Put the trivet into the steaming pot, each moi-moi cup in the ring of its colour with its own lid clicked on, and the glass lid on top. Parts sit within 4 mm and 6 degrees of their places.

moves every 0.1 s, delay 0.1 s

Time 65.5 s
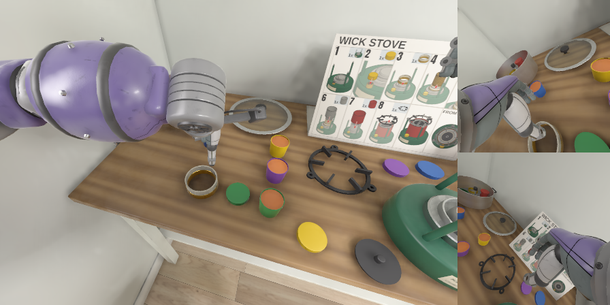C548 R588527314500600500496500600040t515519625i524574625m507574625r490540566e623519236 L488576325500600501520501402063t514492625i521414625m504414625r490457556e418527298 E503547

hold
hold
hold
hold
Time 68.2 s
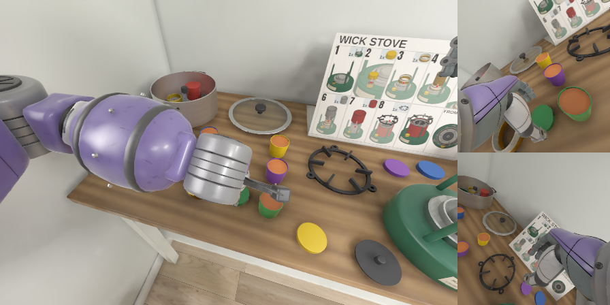C548 R588527314500600500496500600040t515519625i524574625m507574625r490540566e623519235 L505591307500600500481500402070t515496625i523411625m506410625r490460566e426535300 E503547

L500517500
L500510500
L500504500
hold
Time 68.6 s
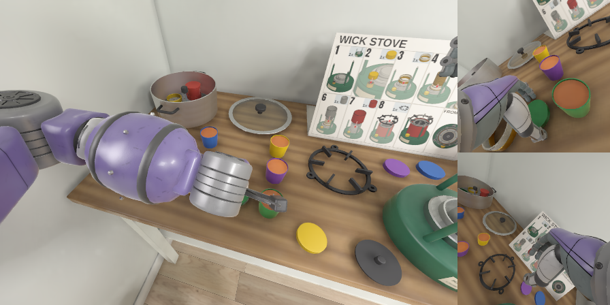C548 R588527314500600500496500600040t515519625i524574625m507574625r490540566e623519235 L505597307500600500482500402070t515496625i523411625m506410625r490460566e427540300 E503547

hold
L500500500500502500500t500496500i501506500m500506500
L500500500500504500500t500490500i501512500m500511500
Lt500489500i500513500m500512500
Lt500490500i500512500m500512500
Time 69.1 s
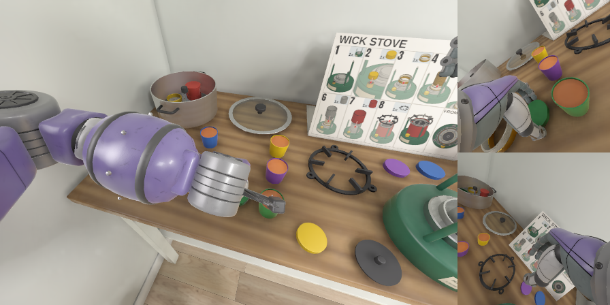C548 R588527314500600500496500600040t515519625i524574625m507574625r490540566e623519235 L505597307500600500479500402057t515490625i524419625m506418625r490460566e426540299 E503547

Lt501495500i499502500m500501500
Lt502480497i499507499m500506498r500500498
Lt503466493i498513498m500512496r500500497
Lt503464492i498517497m500516496
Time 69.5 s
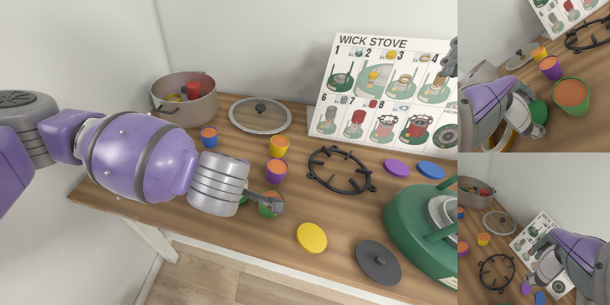C548 R588527314500600500496500600040t515519625i524574625m507574625r490540566e623519235 L505597307500600500479500402053t515488625i524420625m506419625r490460565e426540299 E503547

L500498500t502464491i498521496m500520495r500500497
L501489500r500500497e501490502
L503476499e504484503
L510464495t503463490r500500497e511479506
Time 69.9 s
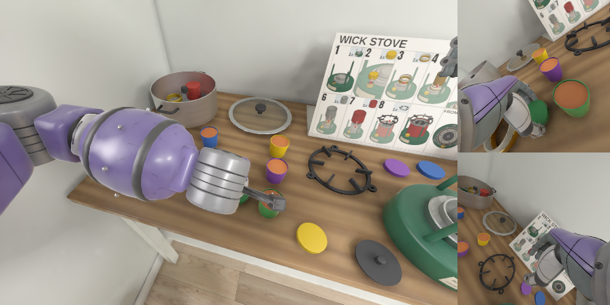C548 R588527314500600500496500600040t515519625i524574625m507574625r490540566e623519235 L505594307500600500479500402052t515488625i525421625m506420625r490460561e426538300 E503547

L518460490e521477508
L530467484r500499497e537482510
L537480481e547490509
L534492482e544497506
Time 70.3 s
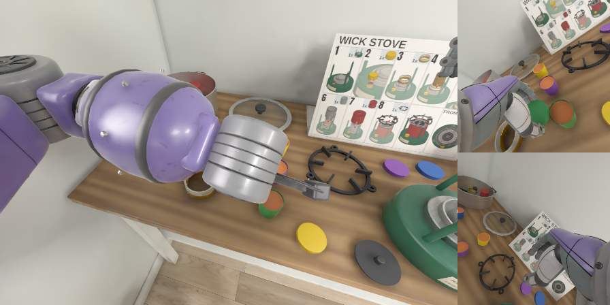C548 R588527314500600500496500600040t515519625i524574625m507574625r490540566e623519235 L514580302500600500479500402052t515488624i525421625m506420625r490459558e435530303 E503547

L526498487r500499499e532500503
L513501493
L505501497
Lr500499499
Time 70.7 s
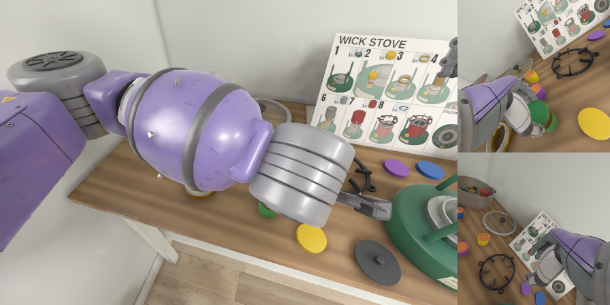C548 R588528314500600500496500600040t515519625i524574625m507574625r490540566e623519235 L523579298500600500479500402052t515488624i525421625m506420625r490458556e449529304 E503547

hold
L500501500
L500507500
L500512500
L500514500
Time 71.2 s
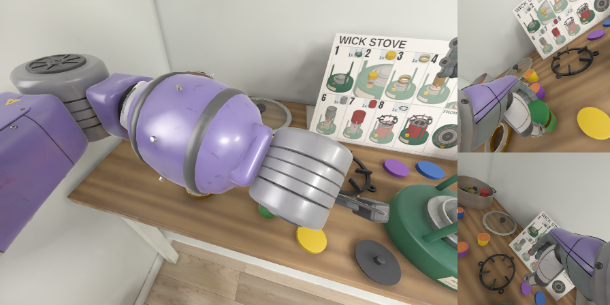C548 R588528314500600500496500600040t515519625i524574625m507574625r490540566e623519235 L523580297500600500479500402052t515488624i525421625m506420625r490457556e449530304 E503547

L500512500
L500509500
L500506500
L500504500
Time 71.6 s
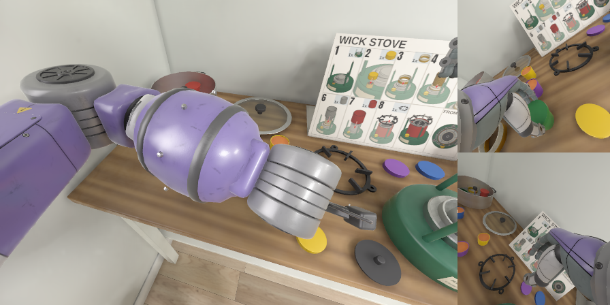C548 R588528314500600500496500600040t515519625i524574625m507574625r490540566e623519235 L523585297500600500479500402052t515488624i525421625m506420625r490457556e449533304 E503547

hold
L500500500
hold
L500500500
L500503500
L500507500
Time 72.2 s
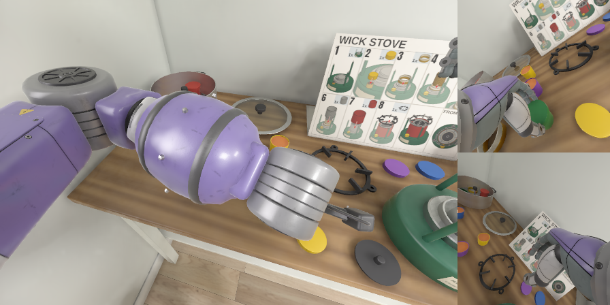C548 R588528314500600500496500600040t515519625i524574625m507574625r490540566e623519235 L523586297500600500479500402052t515488624i525421625m506420625r490457556e449534304 E503547

L500510500
L500511500
L499510500
L499510500
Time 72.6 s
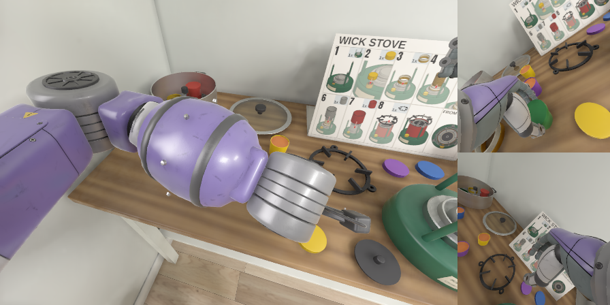C548 R588527314500600500496500600040t515519625i524574625m507574625r490540566e623519236 L524587298500600501479501402051t514488624i524422625m506421625r490457556e449535304 E503547

hold
hold
L499503499
L499497500e500494501
L496489504499499501500
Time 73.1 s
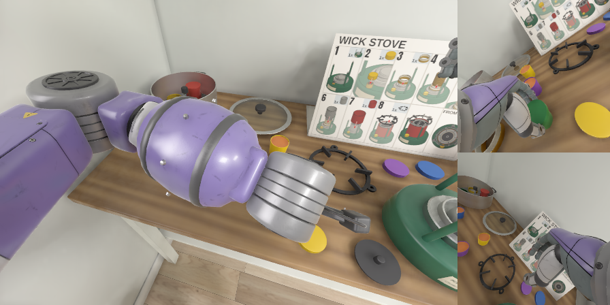C548 R588528314500600500496500600040t515519625i524574625m507574625r490540566e623519235 L523587298500600500479500402051t514488624i524422625m506421625r490457556e449535304 E503547

L492480510500496500500
L483473520500494500500
L475471530500492500500
L470472537500491500500
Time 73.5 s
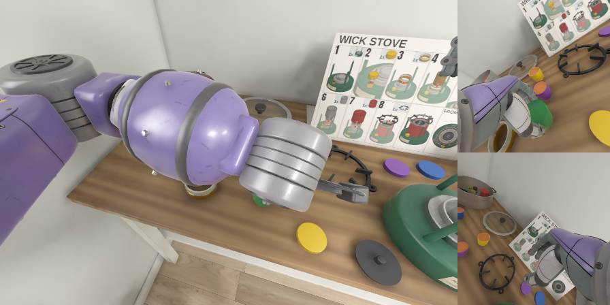C548 R588527313500600500496500600040t515519625i524574625m507574625r490540566e623519235 L518578303500600500485500401052t514488624i525422625m506421625r490457555e445530304 E503547

L468476539500491500500e467484493
L466477541500490500500e466485492
L466479541500490500500e469486491
L466481541500491500500
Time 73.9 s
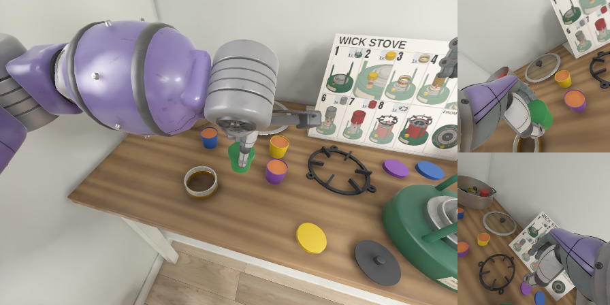C548 R588528314500600500496500600040t515519625i524574625m507574625r490540566e623519235 L505569320500600499499499400052t514488624i525422625m506421625r490457555e431524302 E503547

L467481541501491500500
L466484541501491500500
L465485542501490500500
L464488542500490501500
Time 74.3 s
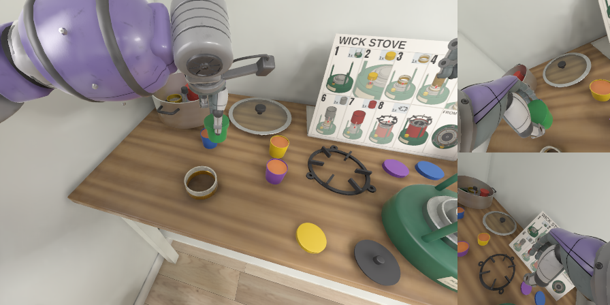C548 R588528314500600500496500600040t515519625i524574625m507574625r490540566e623519235 L491562338500600500512500401052t514488624i525422625m506421625r490457555e420521298 E503547

L465489543500491501500
L464491544501491500500e492497496
L464494543501491500500e495495497
L464497543501491500500
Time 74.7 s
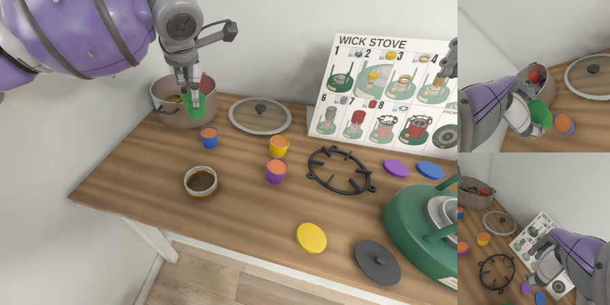C548 R588527314500600500496500600040t515519625i524574625m507574625r490540566e623519235 L476557356500600500526500403052t514488624i525422625m506421625r490457555e416520296 E503547

L465498544501490500500
L464501544501490500500
L465500544501491501500
L466500542501491501500
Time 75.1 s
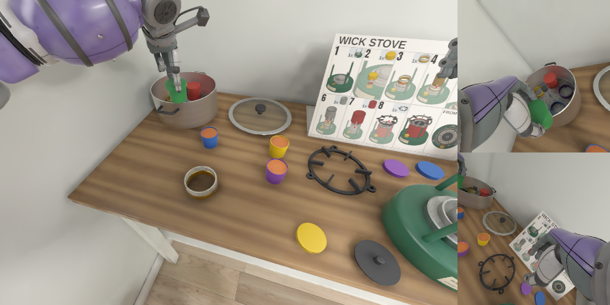C548 R588528314500600500496500600040t515519625i524574625m507574625r490540566e623519235 L461557374500600500539500408051t514488624i525422625m506421625r490457555e418520297 E503547

L469500538501492500500
L475500531501493500500
L483500522501495500500
L492500512
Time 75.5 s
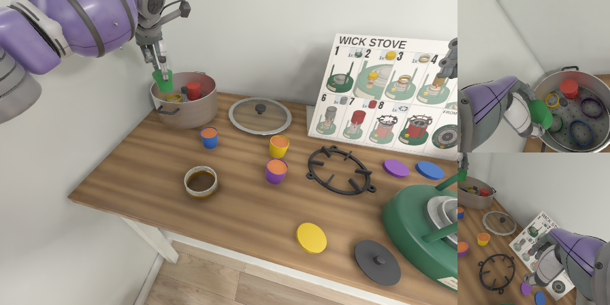C548 R588528314500600500496500600040t515519625i524574625m507574625r490540566e623519235 L449557389500600499549499413051t514488624i525422625m506421625r490457555e426520300 E503547

L498500505
hold
hold
hold
hold
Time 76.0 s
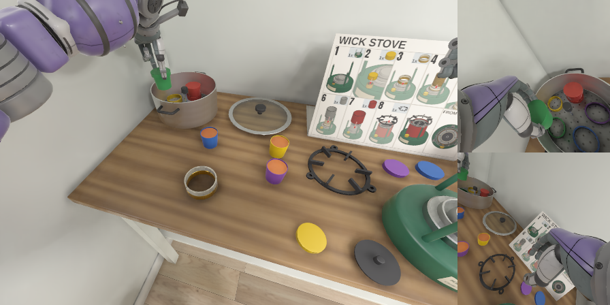C548 R588528314500600500496500600040t515519625i524574625m507574625r490540566e623519235 L447557391500600500550500413051t514488624i525422625m506421625r490457555e429520301 E503547

L501510500t503468494i498516498m500516496
L501521500t503473495i498514498m500514497
L500530500t503476496i498513498m500512497e496511501
L500533500t503478497i498511498m500511497
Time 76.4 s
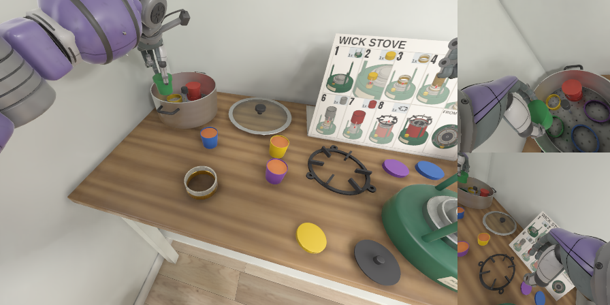C548 R588528314500600500496500600040t515519625i524574625m507574625r490540566e623519235 L447563391500600500550500413052t515488624i525422625m506421625r490457555e428522301 E503547

L500534500t501482498i498509499m500509498
L501532500500500500500t501484498m500508498
L500525500i499508499
L500519500
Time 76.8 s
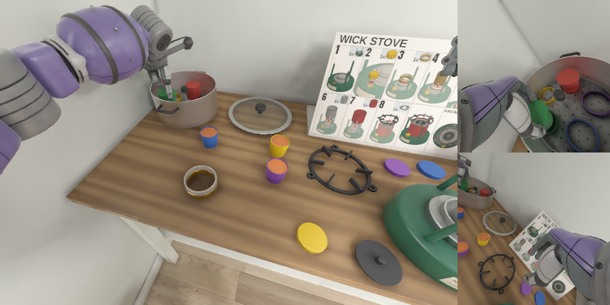C548 R588527313500600500496500600040t515519625i524574625m507574625r490540566e623519235 L447576391500600500550500413053t515489624i524422625m506421625r490457555e427527301 E503547

L500513500
L500511500
L500506500
hold
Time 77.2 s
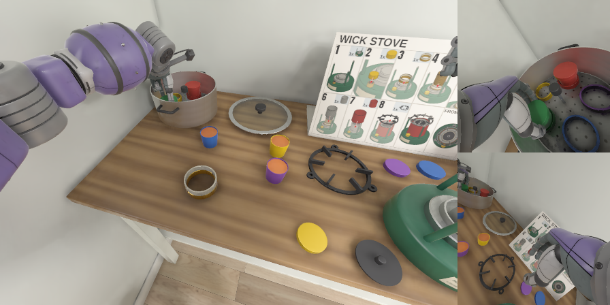C548 R588527313500600500496500600040t515519625i524574625m507574625r490540566e623519235 L447581391500600500550500413053t515489624i524422625m506421625r490457555e427531301 E503547

Lt500483499
hold
Lt497507499i500494500m500495500
Lt497508499
Lt497509499i500493500m501494500
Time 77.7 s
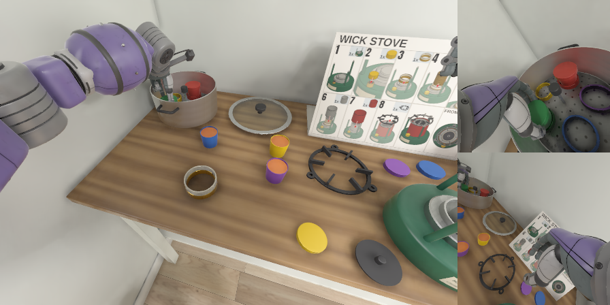C548 R588527313500600500496500600040t515519625i524574625m507574625r490540566e623519235 L447581391500600500550500413057t514492624i524420625m506419625r490457555e427531301 E503547

L500501500t499504500i500495500m500494500
Lt500499500i498498500m499497500
Lt500495500m498500500
Li498501500
